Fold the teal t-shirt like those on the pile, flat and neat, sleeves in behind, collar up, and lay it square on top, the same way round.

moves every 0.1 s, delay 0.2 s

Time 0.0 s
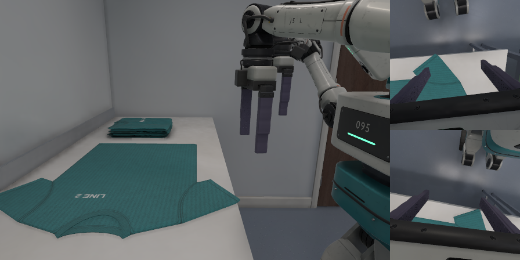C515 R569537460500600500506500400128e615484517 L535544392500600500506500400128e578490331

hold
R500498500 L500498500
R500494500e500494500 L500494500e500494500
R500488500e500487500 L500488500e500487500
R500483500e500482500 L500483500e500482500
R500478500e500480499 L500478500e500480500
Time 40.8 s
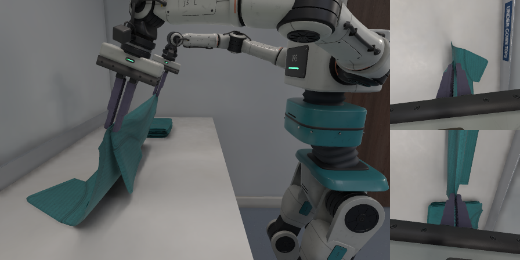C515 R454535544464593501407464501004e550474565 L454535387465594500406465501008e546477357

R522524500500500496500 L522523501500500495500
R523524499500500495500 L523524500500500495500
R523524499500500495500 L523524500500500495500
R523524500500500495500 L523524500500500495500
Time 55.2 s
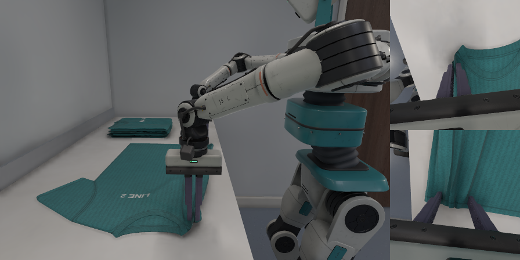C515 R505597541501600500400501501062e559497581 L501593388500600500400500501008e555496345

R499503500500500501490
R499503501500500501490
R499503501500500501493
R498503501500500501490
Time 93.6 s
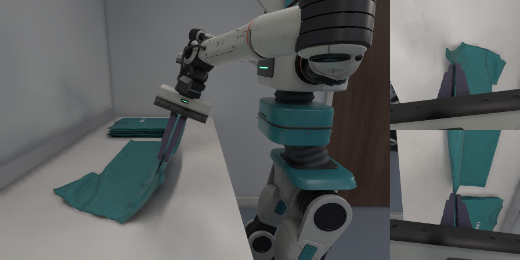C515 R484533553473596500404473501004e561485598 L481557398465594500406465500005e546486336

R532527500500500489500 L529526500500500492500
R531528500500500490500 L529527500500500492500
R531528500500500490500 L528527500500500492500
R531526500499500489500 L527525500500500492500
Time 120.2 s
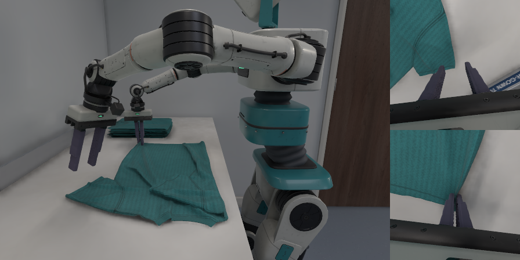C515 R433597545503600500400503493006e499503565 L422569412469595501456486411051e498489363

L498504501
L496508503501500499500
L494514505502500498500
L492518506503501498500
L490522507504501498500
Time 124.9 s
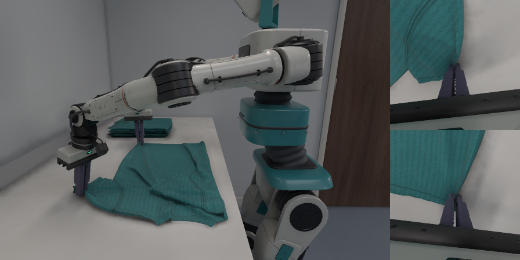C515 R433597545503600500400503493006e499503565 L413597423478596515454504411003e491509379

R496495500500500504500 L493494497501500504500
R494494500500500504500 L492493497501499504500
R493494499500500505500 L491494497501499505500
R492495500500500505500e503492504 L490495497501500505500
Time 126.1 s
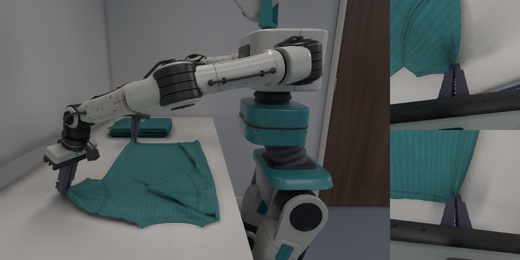C515 R424593545485599499401485493003e501499569 L402592419461590520454500411003e493509375

R495500500 L494500498
R497500500500500502500 L496500498500500501500
hold
R500500500
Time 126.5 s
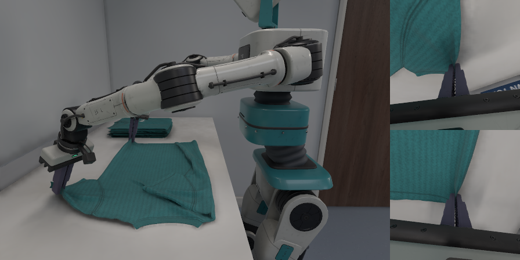C515 R421592545480598499402480493003e501500569 L398591418457588522454500411003e493510375

hold
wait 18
R500499500 L501497500
R500498500 L502494500501501501500
R501496500 L503491500501503501500e504492491
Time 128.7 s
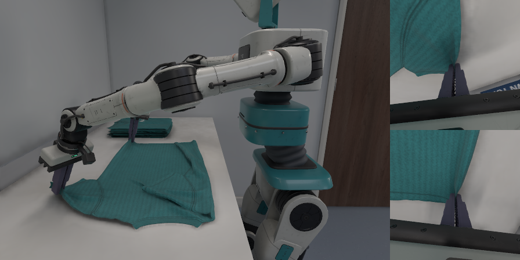C515 R421592544479598498402479493003e502500569 L398591418457588522454500411003e493510375

R502495500 L505487500501504502500
R503495501500500501500 L508484501501506502500
R503494501 L510481501501507502500
R504492500 L512478501502508502500
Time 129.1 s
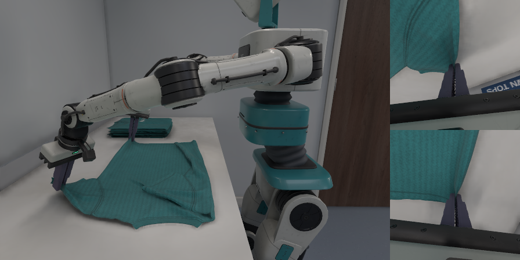C515 R421591544479598499403479493003e502499570 L400587418456586525451500413003e494508371

R504491500500500501500 L514477501502509503500
R505491500 L517475501503511503500
R506491500500500501500 L519475502503512503500
R507491501500500501500 L520477502503512503500
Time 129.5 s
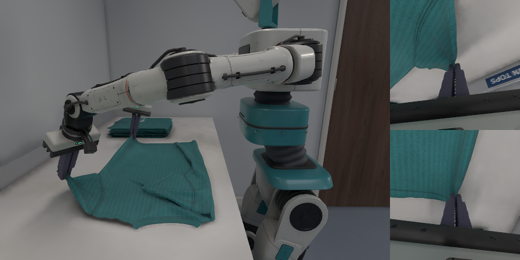C515 R423588545477597499403477493003e504497573 L405578419456584532441499419003e499504362

R507491500500500501500 L522478502503513503500e515494481
R507492501500500501500 L524479502504514502500
R507492500499500501500 L525480502504514502500
R508493501499500501500 L527481503504514502500
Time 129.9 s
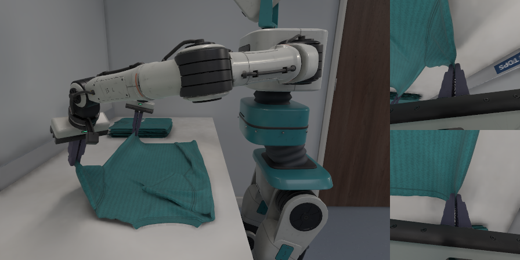C515 R426584545476597499403476493003e507494576 L414567419459580544427499432003e506501352

R508493501500500502500 L528482503504515502500
R509494501 L529486503503516501500
R510495500500500501500 L530488503502515501500
R511495501500500502500 L530489503501515501500
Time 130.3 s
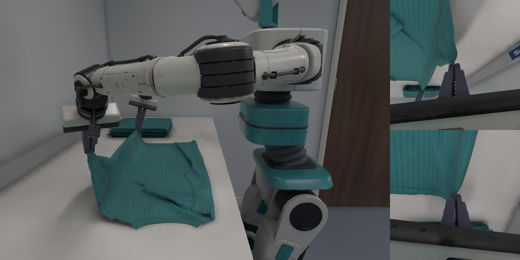C515 R429581545474597498404474494003e511492580 L424559420465576555415500447003e513502345

R512495502500500502500 L531491502500515501500e509497493
R513496501499500502500 L532493503499514501500e509495493
R513498501499500503500 L532494503499514502500e511496492
R513499501500500502500 L532496503499514502500
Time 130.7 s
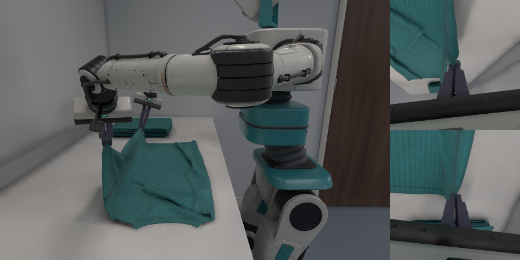C515 R435578546471596498405471494003e516491584 L440554421479574564404498471003e519502341

R513499501500500502500 L531499503499513502500
R513501501500500502500 L531504502498513502500
R513503501500500502500e511498507 L531509502496513503500
R512505501 L530513503494513503500
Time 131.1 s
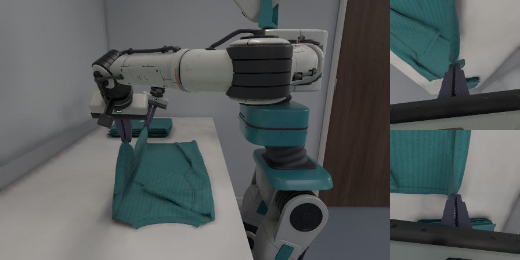C515 R440577546468595498406467494003e522491588 L452552423488574566401494488003e524501337

R512506501500500501500 L529516502493513503500
R513507502500500502500 L528518502493512504500
R513507501 L528519503493511505500
R512507501500500502500 L527519503493511505500
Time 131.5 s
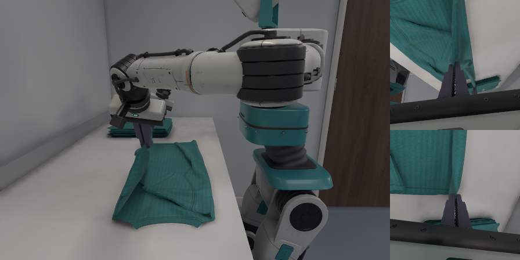C515 R446579546465594498407465494003e526491591 L467557424498579561401489511003e527501335

R511508501 L525519502494510504500
R511509501499500501500 L523520502494510504500
R511509501499500501500 L523522502494510505500
R511510501500500502500 L523523502494509506500e502500499
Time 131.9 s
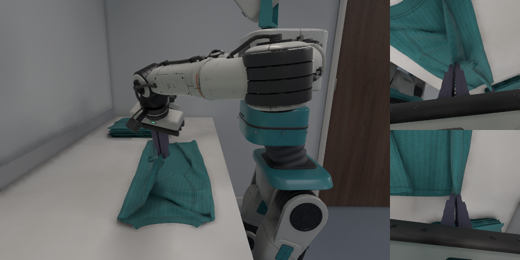C515 R451582547462592498408462494003e531493594 L479566425501585552406484529003e529502334

R511511501 L522523501495509506500
R510511501500500501500 L519523501495508505500
R509511501500500502500 L517523502495507505500
R508510501 L515521501496506505500
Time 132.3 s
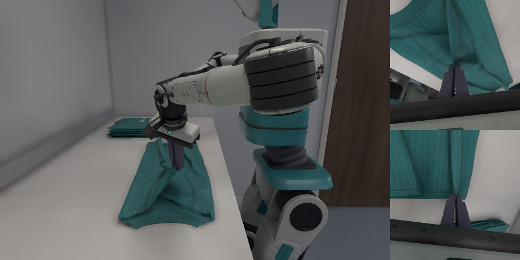C515 R456586547460592497409460494003e535495596 L488575426501589545412480542003e530503334

R507509501 L513518501497505504500
R506508500 L510516501497504503500
R505507500500500501500 L507513501497503503500
R503505501 L506510500498503502500
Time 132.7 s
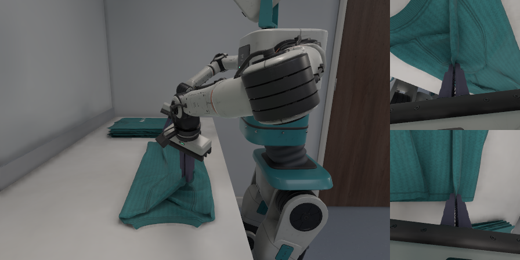C515 R460591548458591497409458494003e537497596 L496584426498592539418476552003e530506334

R502503501 L504507500499502501500
hold
hold
hold
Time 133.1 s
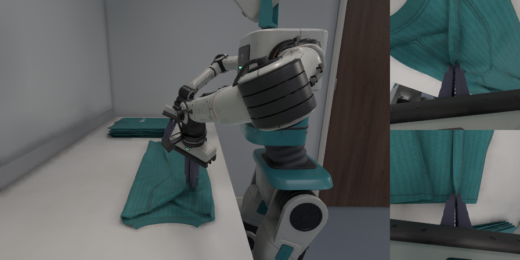C515 R462594548458591497410458494003e538498597 L499590427497593536422475557003e529508335

R498499500 L498497499500499500500
R497497500 L495493499501498499500
R495494499 L492489499502497497500
R493492499500500499500 L489486499502496496500
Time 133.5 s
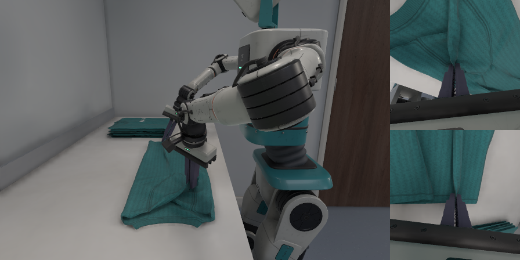C515 R462594548458591497410458494003e537498597 L499590427497593536422475557003e529508335

R491490499 L485482499502495496500
R489489499500500499500 L481478499503494496500
R487488499500500499500 L478475498504492495500
R485488499500500499500e488492494 L474474497505491494500
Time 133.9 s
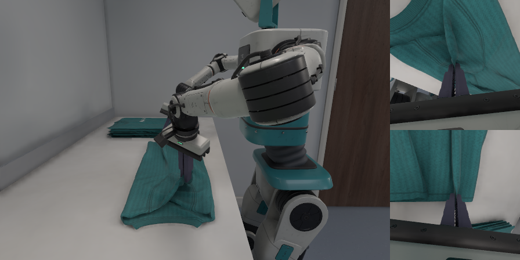C515 R458590547459591497409459494003e536497596 L493583426499592539417477551003e529506335

R484489498500500498500 L471474497505491494500
R483491499500500498500 L470476498505491494500
R483494499 L469479498505491495500
R482496499500500499500 L467480497505490496500
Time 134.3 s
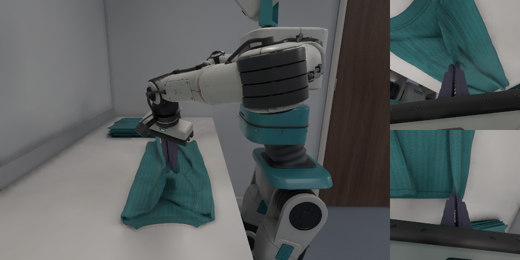C515 R452585547461592497408461494003e531494594 L482572425501589545409482538003e527502335

R482498499501500498500 L467482497505490496500
R482498498501500498500 L466483497505490496500
R482498498500500498500 L465485497505490496500e487496508
R482499498500500498500e485496489 L464486497505491496500
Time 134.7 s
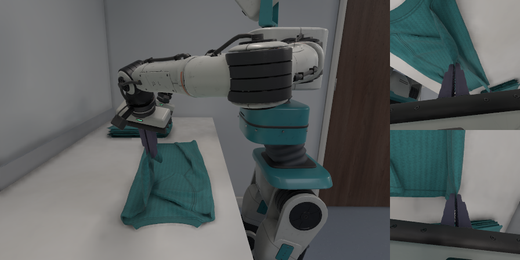C515 R444583546464593498407464494003e524493590 L468563424501585552404487523003e523502338

R483499499 L467488497504492497500
R485498499500500499500 L471491497504492498500
R489500499500500498500 L476494498503493499500
R490500499 L480495499502495499500
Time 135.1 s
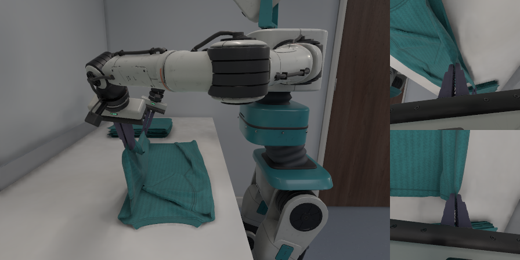C515 R437583546466594498406466494003e518492586 L454557423499581558401492511003e516501342

R492500499 L485497499501496499500
R495500500500500500500 L491499499
R499499500 L498499500
R503498501 L505500500
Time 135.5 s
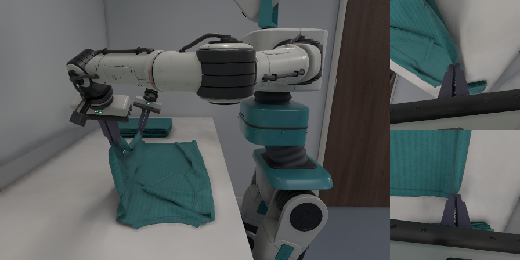C515 R432583545468595498405468494003e514492582 L443554422496579561400494501003e513501345

R506498501500500501500 L510502500499502501500
R508497500 L514504501498504501500
R508497501500500502500 L518505501497504501500
R509498502 L521506501497505502500
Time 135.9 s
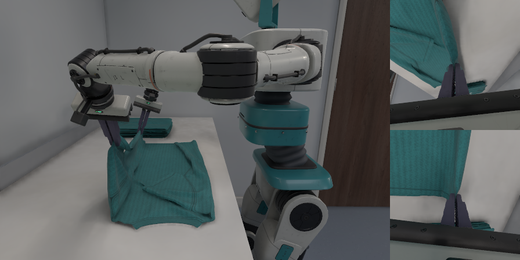C515 R433582545468595498406468494003e515492583 L445554422496579561400493502003e513501345

R511500501500500502500 L524508502497507502500e509498493
R511502501500500502500 L525512502496508502500e509497493
R510504501500500502500 L526515503495508503500
R510506501500500502500 L527518503495509503500
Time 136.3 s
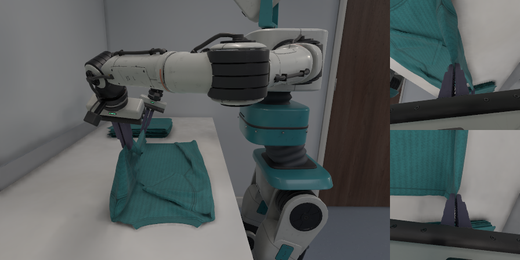C515 R437581546465594498406465494003e519491586 L454557423498582557401491510003e517501342

R510507501 L527520502495509503500
R510509501500500501500 L527522502495509503500
R510509501499500502500 L526522502495510504500
R510508501499500502500 L525522502495510505500
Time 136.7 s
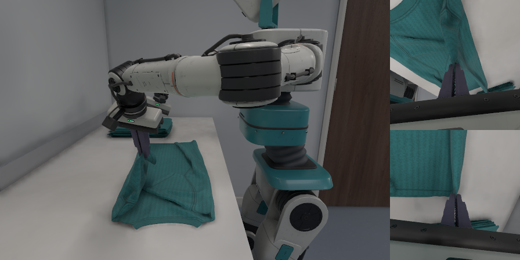C515 R441583546463593498407463494003e523493589 L466565424501586551404487524003e521502339

R510508501500500502500 L525521502495509505500
R510509500 L525521502496509505500
R510509501500500501500 L523522502496509505500
R509509502500500501500 L522521502496508505500e504503498
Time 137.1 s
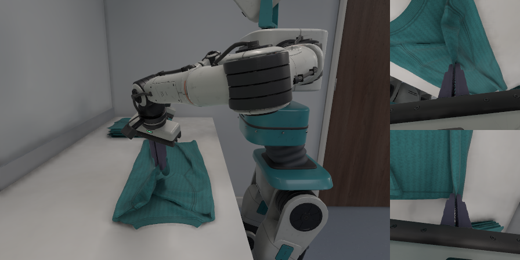C515 R446587547460592497409460494003e526495592 L477575425501590544409483539003e524504338

R509508501500500501500 L519519502497507505500e503500498
R508507500500500501500 L516517501497506505500e503502498
R506506500 L513514501498505504500
R504504500 L511511501498504503500
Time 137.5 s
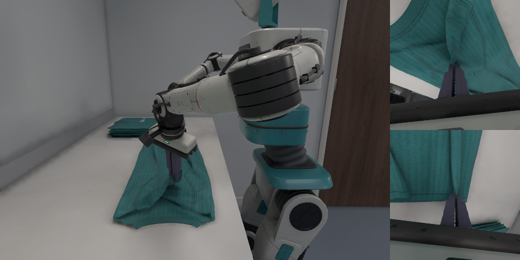C515 R450591547459591497409459494003e529496593 L487584426499592539417478551003e525506337

R503504501 L508508500498503502500
R503503501 L505505501499502501500
hold
L501501500
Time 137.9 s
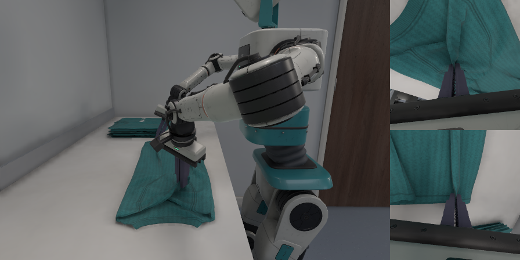C515 R452593547458591497409458494003e530497593 L492590426497593536421475556003e526507336

hold
hold
R500500500500500501510 L500500500500500500510
R500500500500500501506 L500500500500500501506
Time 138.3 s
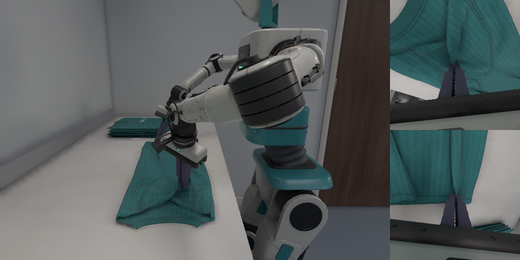C515 R453594547458591497409458494003e530497594 L492590426497593536422475557003e526508336

R501500500500500500513 L501500500500500501513
L502500500
R501500500500500500511 L502500501500500500516
R502500500
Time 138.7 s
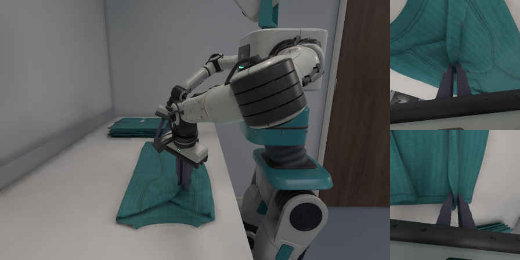C515 R453594547458591497410458494013e531498594 L493590426496593536422475557008e527508336

R502500500 L501500500
R503499500 L503499501
R504499500 L504498502
R504498501 L504498502
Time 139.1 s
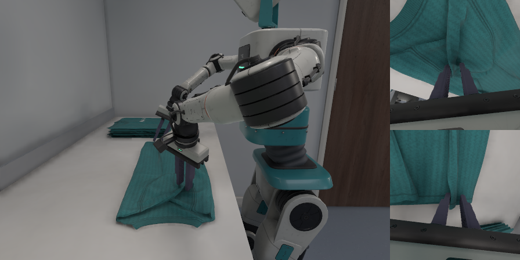C515 R454594547458591497410458494024e531498594 L494590426496593536422475557024e527508336

R505498501 L504498502500500500503
R505495500500500499500 L505495502499501500500
R505492500500501497500 L505492501497502499500
R505490501500501496500 L505490501497502499500
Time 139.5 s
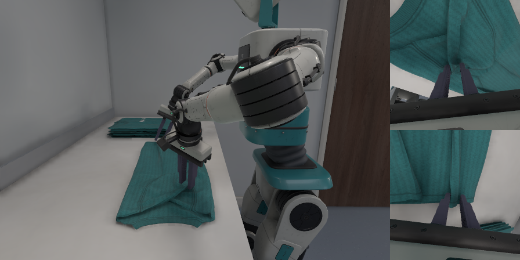C515 R456593547458591497410458494024e533498595 L496589427496593536422475557024e527508336

R505490500500502496504 L505490502497502500500
R506487497500504496500e497491498 L503488500496503500500
R505484495500505495506 L501486497494505500503
R504483494500506494500 L499485496494506500500
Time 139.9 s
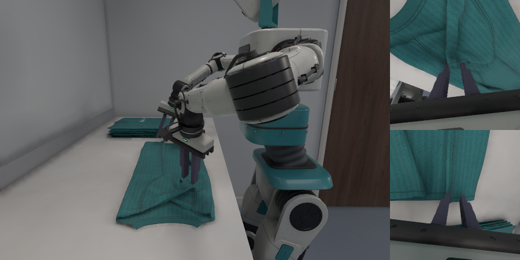C515 R458588547463593498407463497024e534496595 L498585428497595531424478561027e525506337

R504483494500506494500 L499485497495506499503
R504483494500506494500 L499485497495506500500
R504483493500506494505 L499485497494506500500
R504482493500506494500 L499485497494505500500
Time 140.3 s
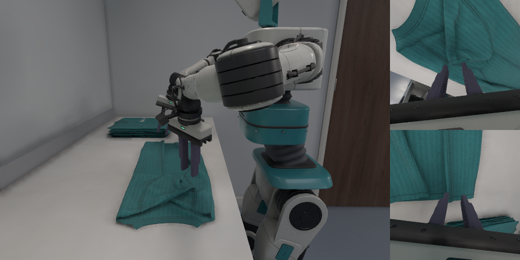C515 R460580545471596501404471505030e531492594 L497578426500597523429484569033e521503339

R504484495499506495500 L499486497495505500500
R503490497500503497500 L500492498497503500500
hold
L500500500
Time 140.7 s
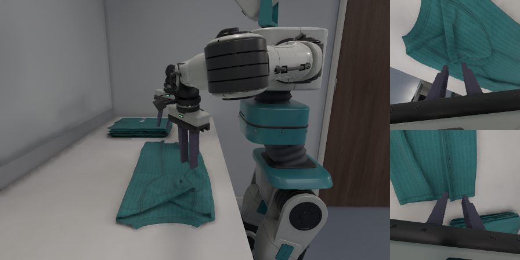C515 R462573542479598503403478514035e528489592 L497572425501599515435489576033e517499342

hold
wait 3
R499500499 L500500501500501500500 B500500502
R499500498 L499500502 B500500504
R498500497 L499500502 B500500506
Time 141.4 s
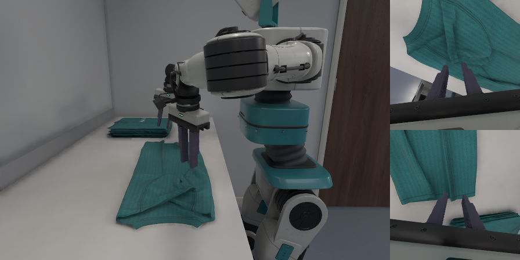C515 R462573542479598503403479514035e527489592 L497572425501599515435489575033e516499342

R498500497500499500500 L499500502500501500500 B500500508
R498500496 L498500503 B500500510
R498500496500499500500 L497500504500502500500 B500500512
R497500496 L497500506500502500500 B500500514
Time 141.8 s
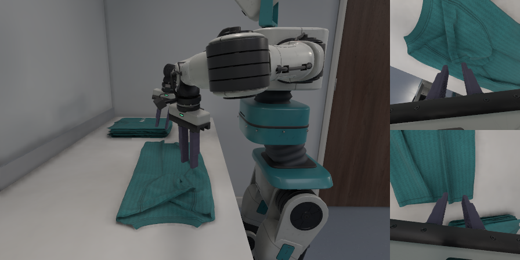C515 R460573539479598503403479511035e524488590 L497572424501599515435489575033e517499342

R498500497500499500500 L497500507500502500500 B500500515
R499500497 L496500507500503500500 B500500517
R499500497499499500500 L496500508500503500500 B500500518
R498500497 L495500509500503500500 B500500519
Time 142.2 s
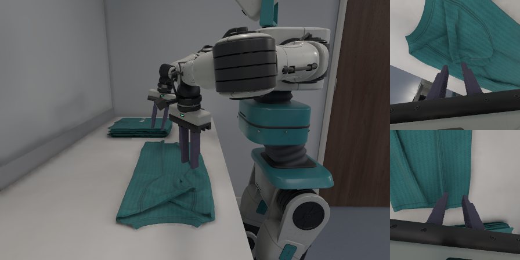C515 R456573533479598502402479507035e517488587 L498572423501599515434490574033e520499342

R498500498 L495500511500504500500 B500500520
R499500497500499500500 L495500511500504500500 B500500522
R499500497 L494500511500504500500 B500500523
L494500512500504500500 B500500523
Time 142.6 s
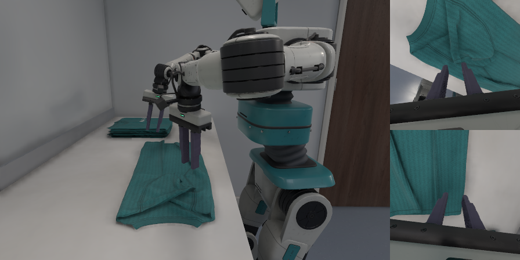C515 R451573524479598499402479499035e509488582 L498572423501599515434490574033e522499342

L494500512500505500500e488498510 B500500522
R500500500 L494500513500505500500e488496509 B500500523
Re499497498 L493500513500504501500 B500500523
R500500499 L493500513500504501500 B500500523
